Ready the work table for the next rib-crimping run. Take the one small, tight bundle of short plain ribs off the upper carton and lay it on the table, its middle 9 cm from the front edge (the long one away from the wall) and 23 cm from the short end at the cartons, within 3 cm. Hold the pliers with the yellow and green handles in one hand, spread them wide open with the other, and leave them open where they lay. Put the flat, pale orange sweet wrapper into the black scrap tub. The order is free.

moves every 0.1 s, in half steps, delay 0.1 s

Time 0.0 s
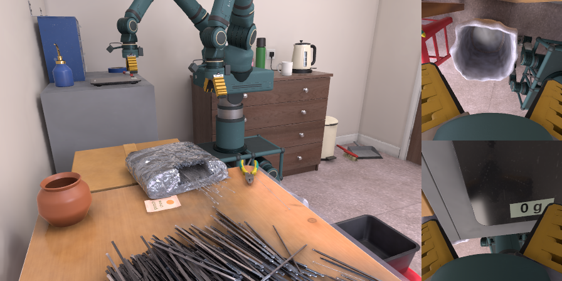C519 R413540593500600500464500593087e451438646 L506553515500600500464500593087e532429543

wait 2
R500498500e503504504 L500498500e505502505
Re505508505 Le508506511
Re507512507 Le510510515
Re507514509 Le513512518
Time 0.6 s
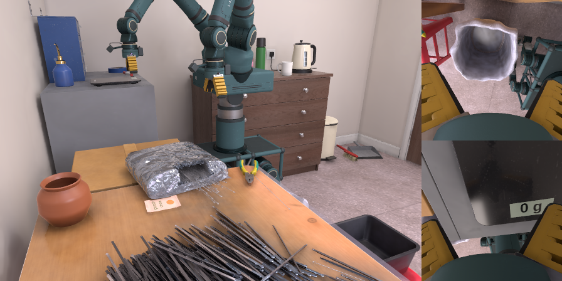C519 R413540593500600500464500593087e451438647 L506553515500600500464500593087e533430545

Re508518513 Le516516524
Re510522513 Le518518526
Re510524513 Le518520528
Re510526515 Le516522528
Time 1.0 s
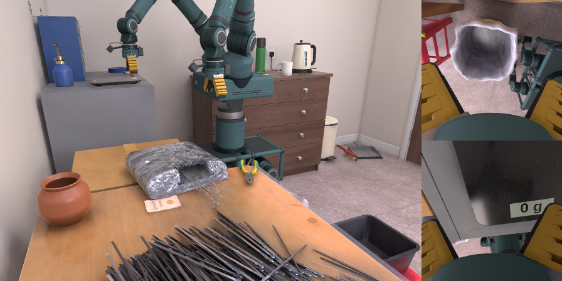C519 R413540593500600500464500593087e453442649 L506553515500600500464500593087e537433549

Re510526513 Le516524528
Re512526512 Le516524528
Re510526511 Le516524526
R500500500e510524511 Le513524522
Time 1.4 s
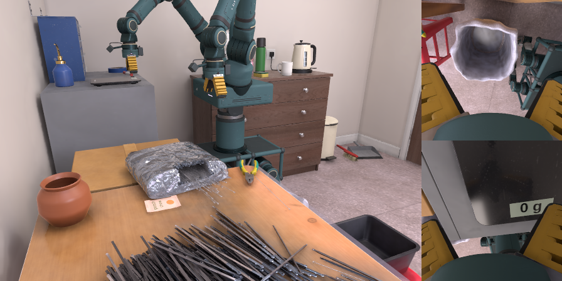C519 R413540593500600500464500593087e456448652 L506553515500600500464500593087e540438556

Re507524509 Le511522521
R500502500e505520507 L500502500e509518517
Re505516505 Le506514511
hold
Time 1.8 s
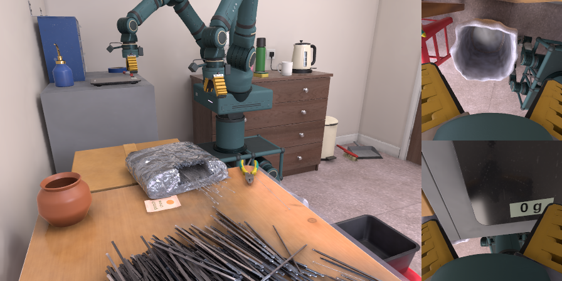C519 R413540593500600500464500593087e457453654 L506553515500600500464500593087e543443560

hold
hold
hold
hold
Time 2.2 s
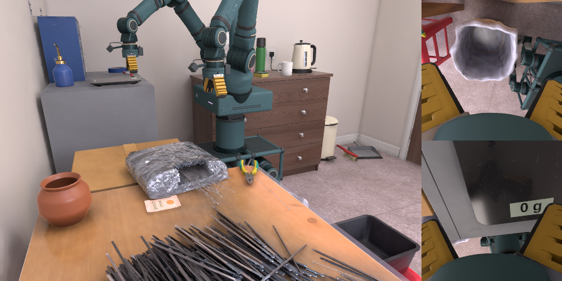C519 R413539593500600500464500593087e457454654 L506553515500600500464500593087e543444561

hold
L477514495499500504496
L452530489497500508490
L431544484496500513500
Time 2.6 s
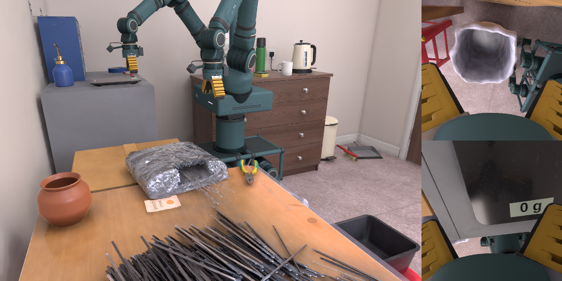C519 R413540593500600500464500593087e457454654 L502555514498600499464500593087e542444560

L419552481492500517483e460534449
L412556480492500517500
L414554478492500517491
L412554478493500519500
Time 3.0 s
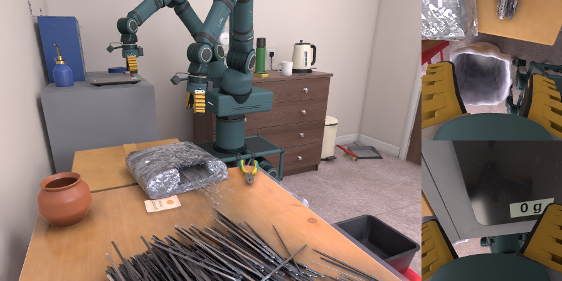C519 R413540593500600500464500593087e458454655 L485566510487599495464500593067e533451549

L412556480493500519493
L417558482492500517500
L425558483492500515500
L435558485
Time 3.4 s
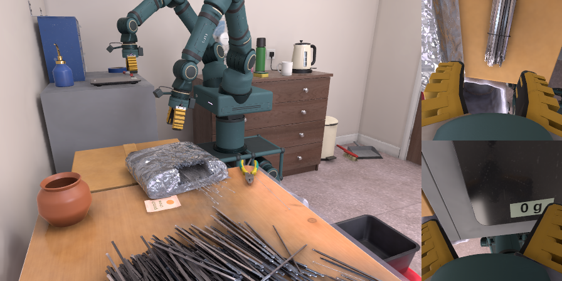C519 R413540593500600500464500593087e458454655 L466579506474596490464500593058e521461538

L450552487499500504500
L460546492
L473536494
L488520498
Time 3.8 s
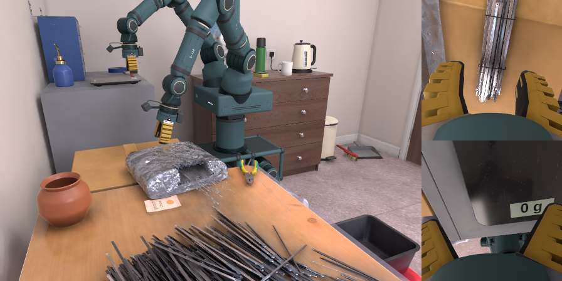C519 R413540593500600500464500593087e458454655 L456590503471595489464499593058e509471533

L498508498
hold
hold
L493510497498500502495
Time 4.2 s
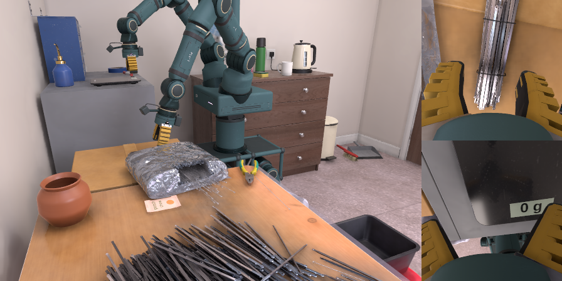C519 R413540593500600500464500593087e458454655 L455592503471595489464500593058e507474532

L485520496499502504492
L483526494499502504500
L487526494498500502490
L492520497498500502500
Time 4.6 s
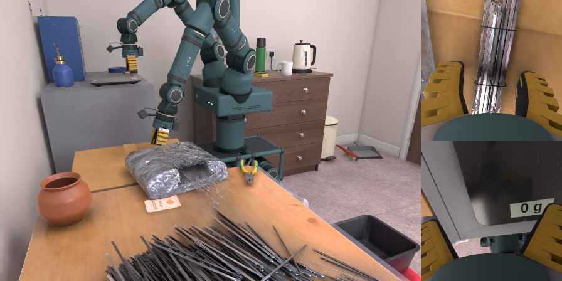C519 R413540593500600500464500593087e458454654 L452596502469594488465500594054e505477530

L496514501
L500510500
hold
hold
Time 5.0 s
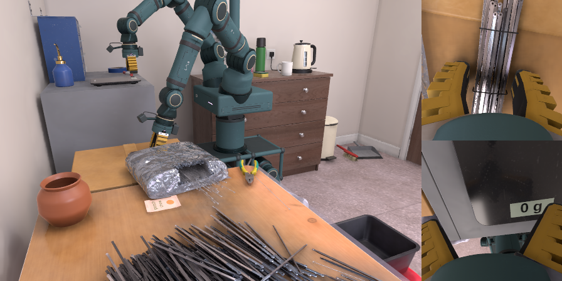C519 R413540593500600500464500593087e458454654 L451599502468594488465500594050e503480529

L500500500500500500483
hold
hold
hold
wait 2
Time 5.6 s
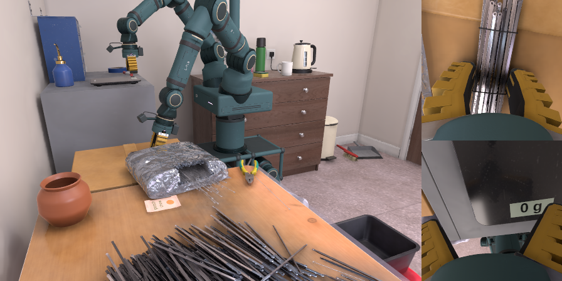C519 R413540593500600500464500593087e458454654 L451599502468594488465500594038e503480529

hold
L500498500500500500495
L500494500500500500490
hold
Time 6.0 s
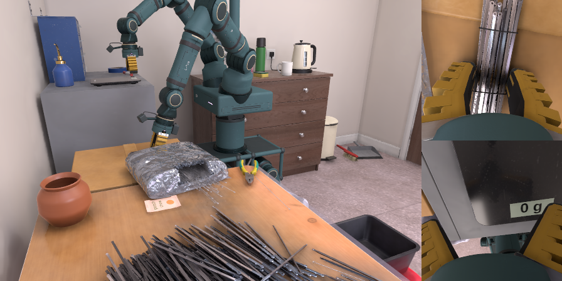C519 R413540593500600500464500593087e458454654 L451599502468594488465500594038e503480529

L500496500500500500490
L500494500500500500490
L500488500500500500490
L500480500500500500490
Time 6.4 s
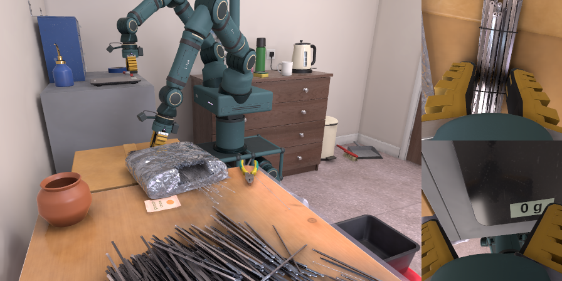C519 R413540593500600500464500593087e458454654 L451598502468594488465500594036e504479529

L500472500500500500490
L500468500
L500470500
L500480500
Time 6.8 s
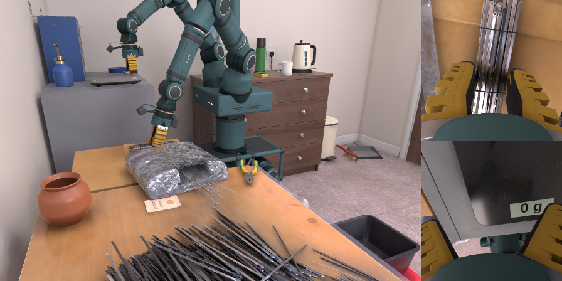C519 R413540593500600500464500593087e458454654 L451592502468594488465500594036e506475531

hold
hold
hold
L511482490500490500500
L523464478500480500500
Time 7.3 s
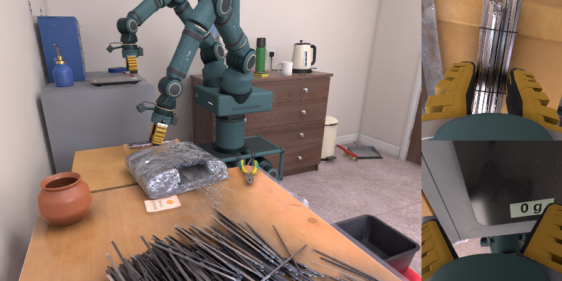C519 R413540593500600500464500593087e458454654 L451590502468594488465500594036e507474532

L536452467500472500500
L543448459500468500500
L546452455500466500500
L550460454500464500500
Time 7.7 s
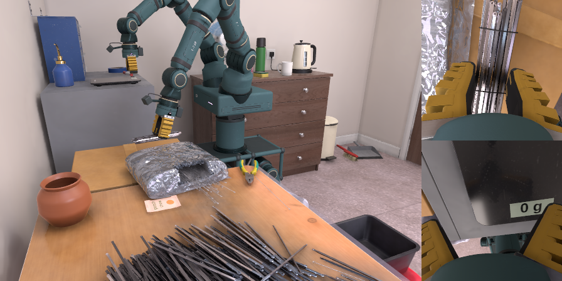C519 R413540593500600500464500593087e458454654 L458581495471594482447500585036e512467536

L550470452500464500500
L548480455500464500500
L549488450500464500500
L551494450500464500500
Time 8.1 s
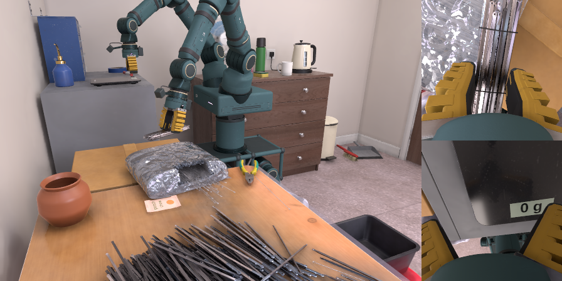C519 R413540593500600500464500593087e458454654 L469574485477594475426500567036e515463538

L553498450500464500500
L553500450498464498500
L553500450498466498500
L553498450500464500500
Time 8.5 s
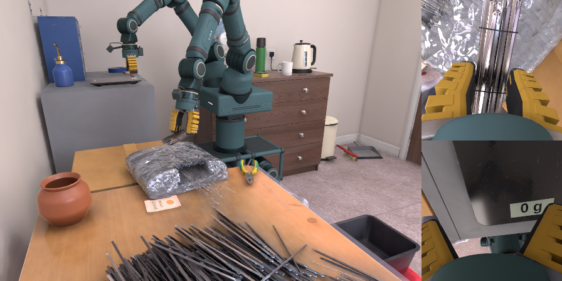C519 R413540593500600500464500593087e458454655 L481573474485594470410500544036e515464537

L555500450500464500500
L553500450500464500500
L553500450500464500500
L555500450500466500500
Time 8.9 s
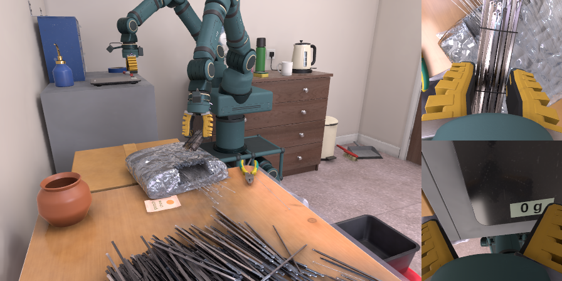C519 R413540593500600500464500593087e458454655 L493573462494594467402500518036e515467535

L553498450498466500500
L553498450498464498500
L551502450500464498500
L549506450500466500500
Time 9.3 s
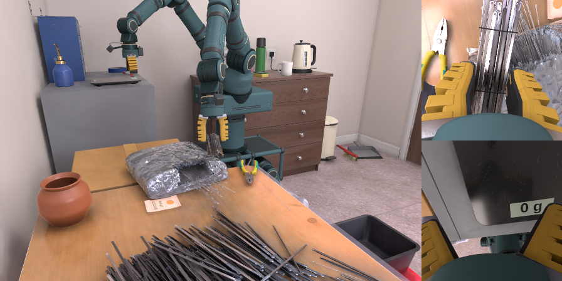C519 R413540593500600500464500593087e458454655 L505573451503594466400500490036e514472531

L553508446500468500500
L554512440500472500500
L555522431498480500500
L558530423498488500500
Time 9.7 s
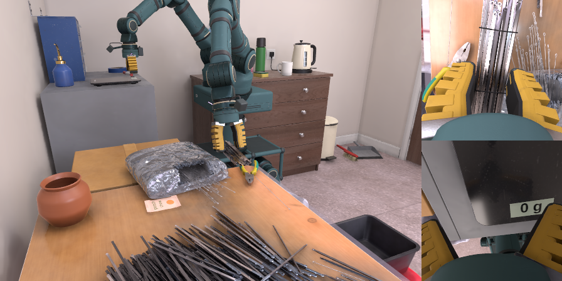C519 R413540593500600500464500593087e458454655 L516575439511594469406500467036e515481524

L557538421500490500500
L553542422498490500500
L545548431498492500500
L536554444
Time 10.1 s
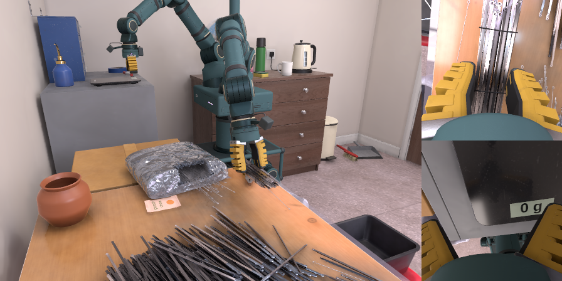C519 R413540593500600500464500593087e458454655 L529583422514594470409500458036e521502513

L523560464
L510560482498500500500
L501542492
L501522496498500500521
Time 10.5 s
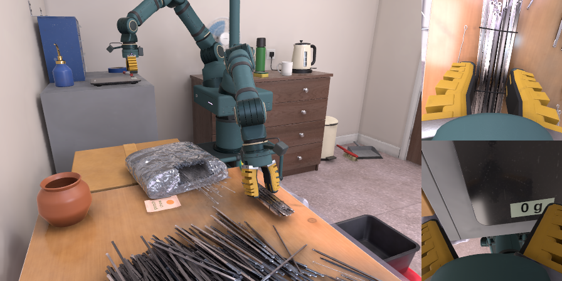C519 R413540593500600500464500593087e458454655 L534596413515594470410500456036e527525509

L500508498
hold
hold
hold
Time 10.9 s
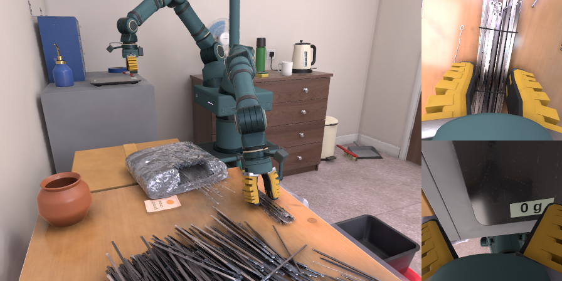C519 R413540593500600500464500593087e458454654 L534599413515594469410500456040e528528509

hold
hold
hold
R523498489493500497491 L500476502
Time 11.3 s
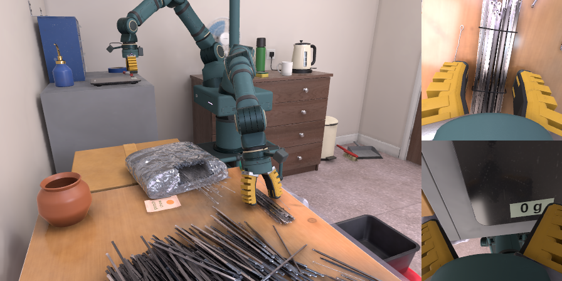C519 R413540593500600500464500593087e458454654 L534599413515594469410500456052e528528509

R545494477485500494476 L499450508502500500496
R566490466479500493500 L499434522504506499500
R577488461477500491461 L500444538506512499500
R586492453474500490500 L501464550510520501500
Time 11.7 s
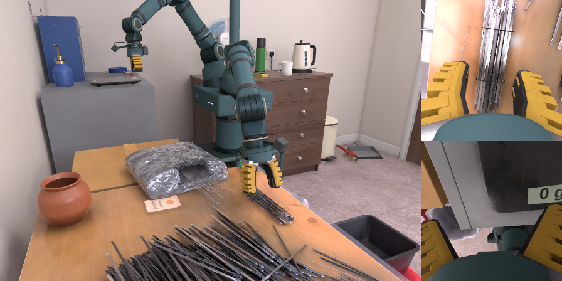C519 R421539588503599490464510593087e460452657 L534590415514594470409500458052e526516510

R584496453472500488460 L505486562516526502488
R582502452470502488464 L504498568519530503500
R576506451470506490500 L506500570516530502493
R572512451470508490500 L506500568516530502500
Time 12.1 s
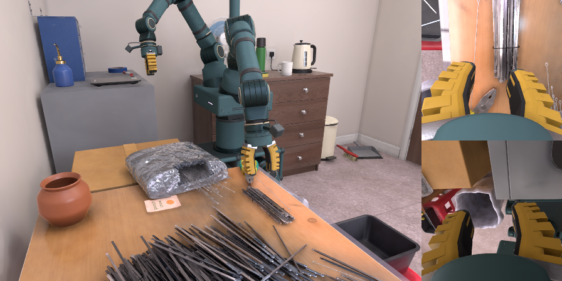C519 R440538578511595470466532589045e463449660 L535585428508597477403502475039e528498514

R571520449468508490497 L506502568518530501494
R571524449468508490500 L508502568516530502500
R567522450468508490500 L507502564517528504493
R569524448468508490500 L505502560519530503500
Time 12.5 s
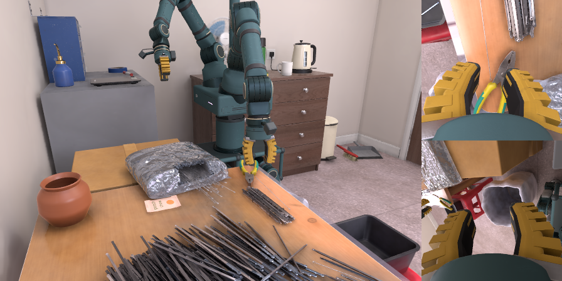C519 R456542567515585449474553581043e462450659 L536586443503599487400503499030e532487518

R569524448469508492497 L504506554516528502496
R571524447469508492500 L506512556512520500500
R569524450468508490500 L506516556508512501497
R558522455473508492500 L505522548504506501500
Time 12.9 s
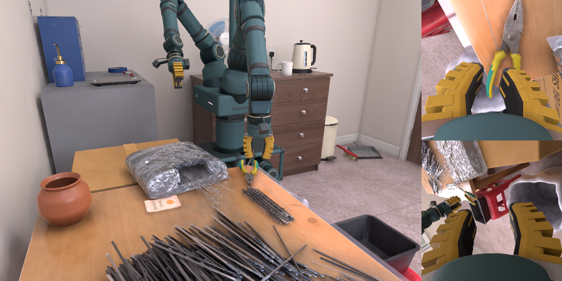C519 R471547555516570430483571568041e454458653 L537587456500600498402501518022e536482520

R543516465479506493500 L503524534
R524508482 L503516518
R507502495496500499500
hold
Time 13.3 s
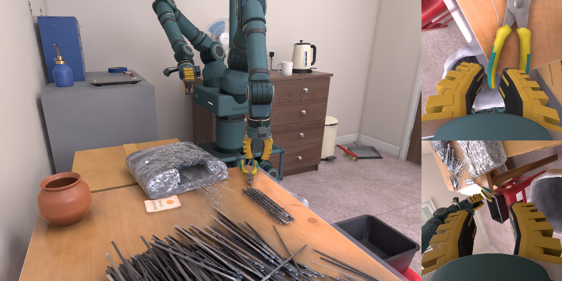C519 R481550548516558420489581557041e446468646 L538591464500600500402500521021e537480521

hold
R514516482496500499497 L500522500
R531532461492502499500 L498542498
R544546443490502497500 L498544498
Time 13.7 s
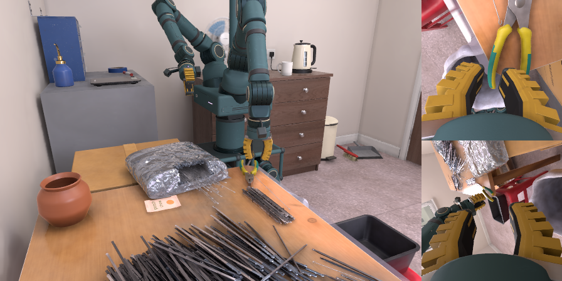C519 R482551547516556419489583555041e445470644 L538593464500600500402500521021e537481520

R553552436488502498500 L500532498500500500487
R557556433484502498496 L500514500
R555556433484502498500 L500504500
R557558431485502496500
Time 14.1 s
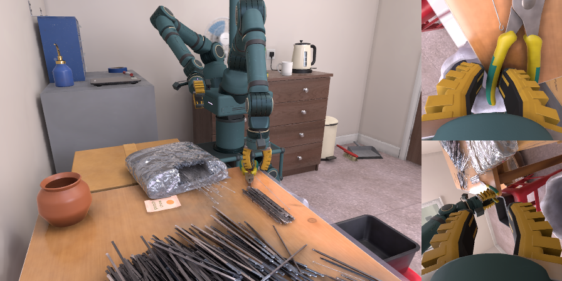C519 R493562533515549414491587548039e446485628 L538600464500600500402500521017e536486518

R557556431486502498497e532586431
R555556433484502498500e541586435
R555556433484502498500e544594441 L500502502
R557558431485502496500e551594446 L502500512
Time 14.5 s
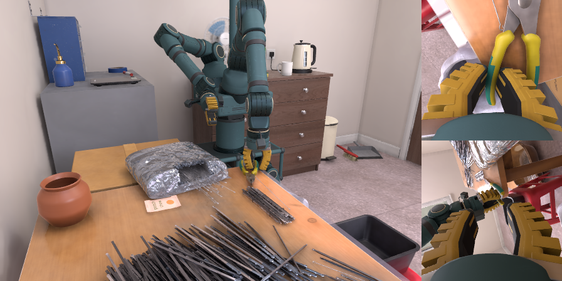C519 R505575518515538409493592538038e453505612 L538600464500600500402500521011e536486518

R557556431485502496497e556594454 L503500524
R553554434486502498500 L502500530
R547556435486502498500 L502500530
R540550440 L500500516
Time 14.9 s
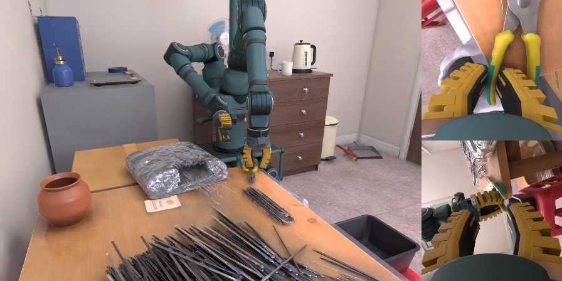C519 R517587503514528405496596528036e465525601 L538600468500600500402500521011e537484519

R531546447
R524536454
R515528465 L500502500
R508514483
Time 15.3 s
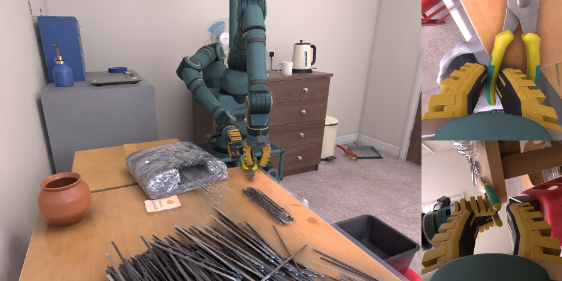C519 R525598491514524404497597524036e479540597 L539600470500600500402500521011e537483520

hold
L500500500500500500497
R498498498
hold
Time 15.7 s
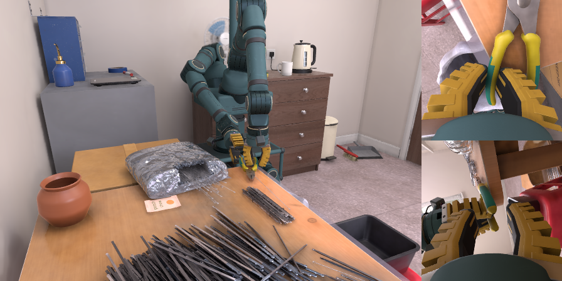C519 R526599488514524404497597524036e482542596 L539600470500600500402500521011e537483520

hold
hold
hold
R501504480500500500497
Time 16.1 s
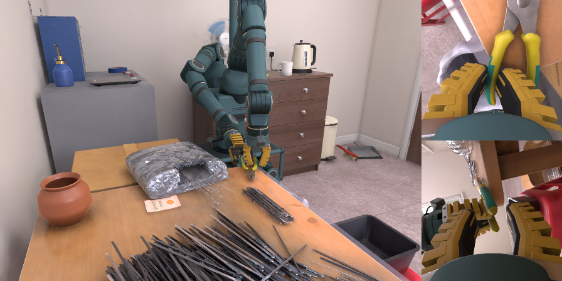C519 R526599488514524404497597524036e482542596 L539600470500600500402500521011e537483520

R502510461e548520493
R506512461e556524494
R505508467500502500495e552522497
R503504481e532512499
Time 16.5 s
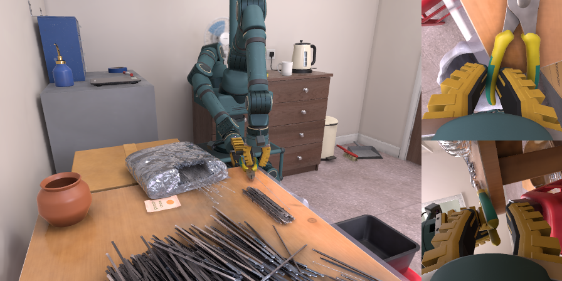C519 R526601481514524404497597524033e490546595 L539600470500600500402500521011e537482520

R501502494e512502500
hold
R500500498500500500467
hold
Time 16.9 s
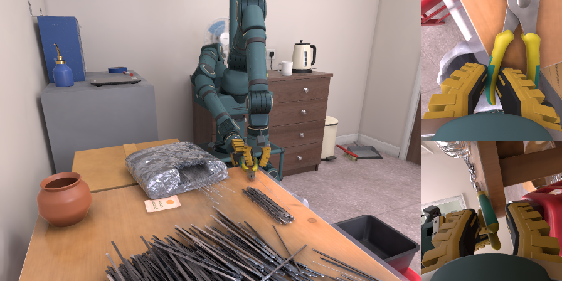C519 R526601480514524404497597523031e494548595 L539600470500600500402500521011e537483520

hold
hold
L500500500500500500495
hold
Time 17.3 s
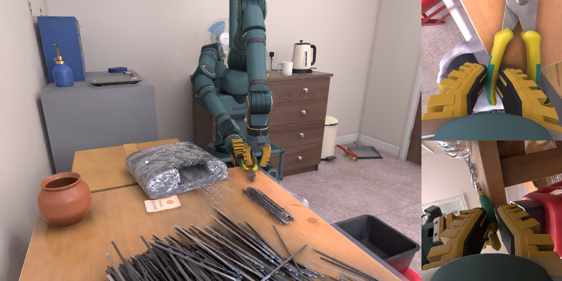C519 R526601479514523404497597523008e494548595 L539600470500600500402500521014e537483520

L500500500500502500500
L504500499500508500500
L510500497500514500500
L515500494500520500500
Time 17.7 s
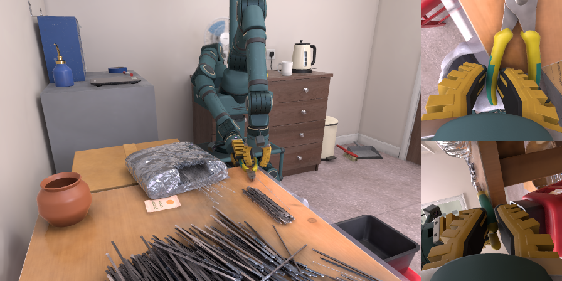C519 R527601480514523404497597523007e494548595 L539600470500600500403500525016e537483520

L519500491500526500500
L519500489500530500500
L519502489500530500500
L518502487500532500500
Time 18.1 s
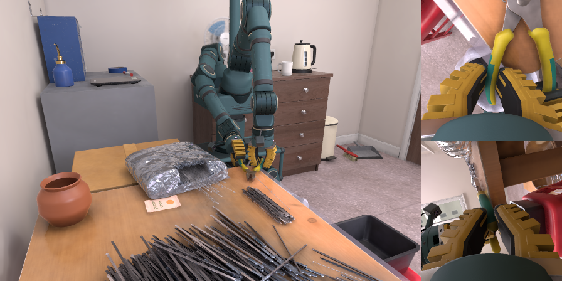C519 R526601480514524404497597523007e494548595 L543600468500600500410500544012e541484519

L518500485500532500497
L516502486500530500500
L514502486500526500500
L510500488500522500500
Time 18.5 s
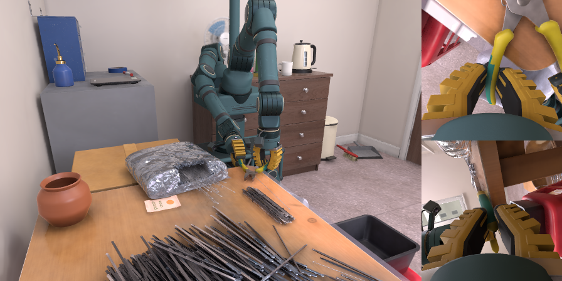C519 R526601480514524404497597523007e494548595 L547600465500600500423500564012e545486519

L508502489500516500500
L505502493500510500500
hold
hold
